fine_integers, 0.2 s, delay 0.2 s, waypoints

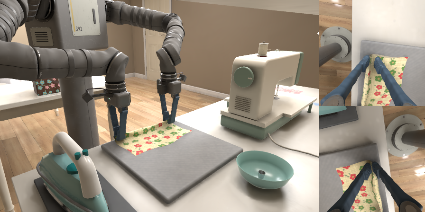R 375 -227 42, 0 0 -100, -87 50 0, 3. L 488 -33 42, 0 0 -100, 87 -50 0, 13. Camera 754 -794 386, -35 87 -34, 93 37 -1
37451,-22730,4164,15713,-27158,-23,333,48785,-3301,4211,27184,15688,53,1298

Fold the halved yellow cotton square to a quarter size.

37496,-22764,4192,15660,-27314,-6,2800,48789,-3317,4174,27217,15707,-6,2779
